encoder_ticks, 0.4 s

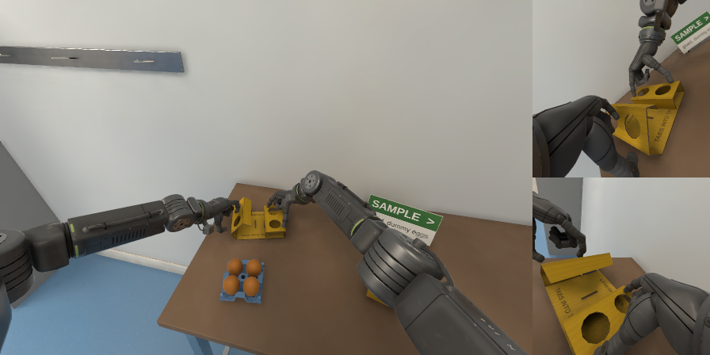R joints 70 -2 -63 23 88 -51 -17, 675 31 40, -20 30 -93, 83 56 1, 63, tips 14 -13 101, 13 89 103, 5 37 63, -8 33 55, -18 33 51. L joints 73 49 -95 88 60 -18 33, 622 166 53, 21 -28 -94, -86 40 -31, 38, tips 13 -5 96, 13 -74 97, 5 -37 63, -8 -34 56, -18 -33 50. Torso joints 733. Base. Camera 136 9 570, 81 8 -58, 10 -100 0
2849,2026,1337,2312,3052,1469,1849,63,14,-13,101,13,89,103,5,37,63,-8,33,55,-18,33,51,2884,2610,972,3054,2733,1844,2428,38,13,-5,96,13,-74,97,5,-37,63,-8,-34,56,-18,-33,50,733,0,0,2048

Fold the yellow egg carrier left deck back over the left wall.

2848,1995,1349,2243,3064,1478,1804,48,11,-5,102,10,75,106,5,37,63,-8,33,55,-18,33,51,3064,2529,624,2975,2841,2136,2437,38,13,-4,96,13,-74,97,6,-37,63,-8,-33,55,-18,-33,51,733,0,0,2048
